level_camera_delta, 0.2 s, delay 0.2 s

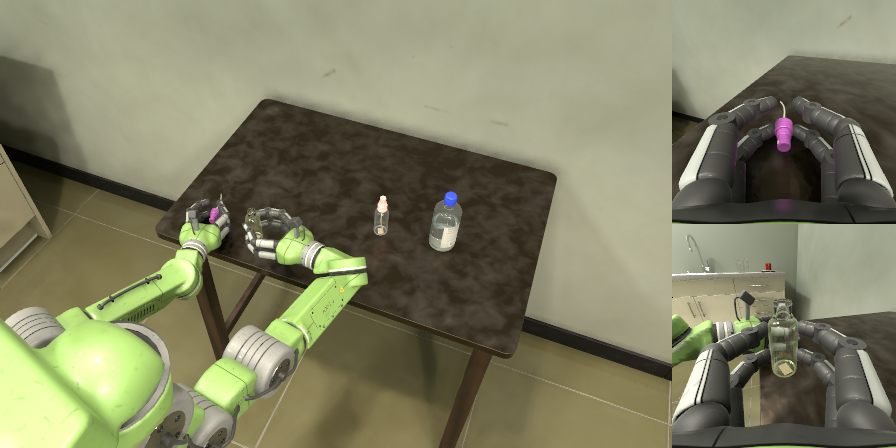R -182 975 868, -82 5 57, 57 0 82, 27, tips 18 -22 146, 18 21 146, -18 21 146, -18 -22 146. L -305 1044 982, 11 18 98, 99 0 -11, 15, tips 19 16 147, 18 -15 146, -18 -16 147, -18 16 147. Camera 1074, 0 74 67, 100 0 0

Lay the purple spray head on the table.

R500500500500500500486t500524489i501467484m501468485r501534484 L500502500500500500527t500513500i500486500m500500496r500500496
